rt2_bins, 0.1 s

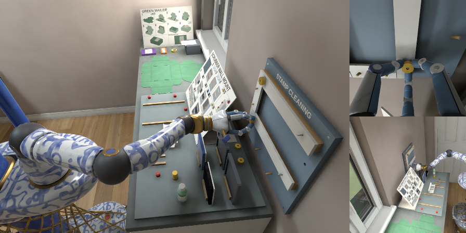R 822 64 223, 100 -1 -1, -1 46 -89, 19, tips 0 -17 145, 15 9 146, -15 10 145. Base. Camera 514 -516 801, 3 74 -67, 100 -8 -4

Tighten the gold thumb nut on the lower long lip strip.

0 128 128 128 149 128 127 247 128 128 128 128 128 128 128 128 128 128 128 128
